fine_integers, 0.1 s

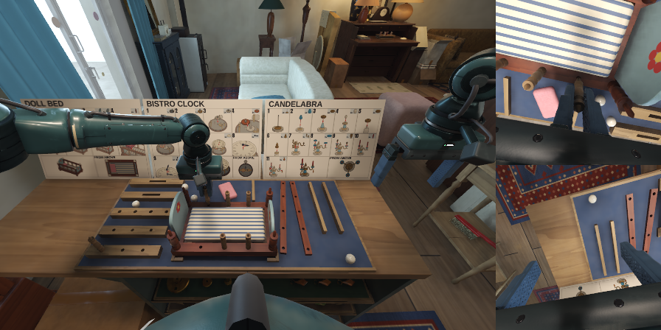R 401 -331 265, 0 -1 -100, 2 100 -1, 110. L 496 123 119, 0 0 -100, 0 100 0, 13. Base. Head 0 41. Camera 113 0 560, 75 0 -66, 0 -100 0
40076,-33093,26500,-313,-31378,88,11000,49559,12266,11931,51,31397,-2,1256,0,0,0,-8,7212

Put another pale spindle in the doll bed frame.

40075,-33090,26502,-312,-31378,88,11000,49557,12266,11331,61,31374,-4,0,-25,11,0,-34,7190
